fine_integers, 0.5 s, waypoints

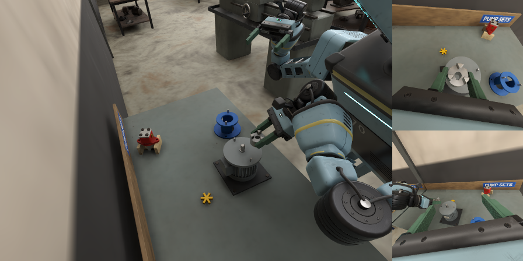R 319 -348 398, 80 52 -29, 54 -84 1, 110. L 436 -69 214, 71 -11 -70, -15 -99 0, 44. Base. Camera 660 361 715, -5 -72 -69, -98 18 -11
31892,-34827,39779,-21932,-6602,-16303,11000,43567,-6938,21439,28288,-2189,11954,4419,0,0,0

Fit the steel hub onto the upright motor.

31869,-34843,39789,-21918,-6603,-16305,11000,46400,-10343,19995,29406,2394,12490,3424,-6,-1,0
